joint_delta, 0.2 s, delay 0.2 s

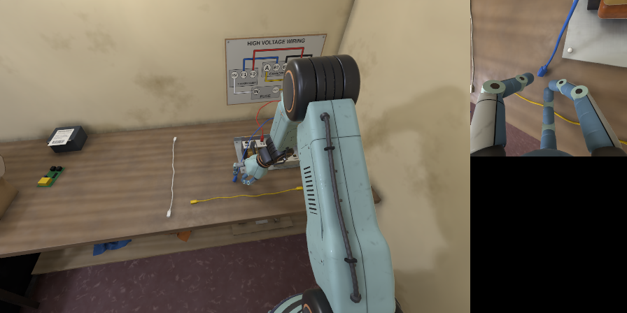R joints 30 41 109 75 30 40, 497 -178 45, 42 25 -87, -64 -61 -48, 19, tips 0 -36 147, 8 4 147, -7 4 147. Torso joints 289. Base. Head -33 45. Camera 39 165 742, 59 -39 -71, -55 -83 0

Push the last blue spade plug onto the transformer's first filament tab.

R505516495546516447499t500501500i500500499m501500500 B500500500 E500500
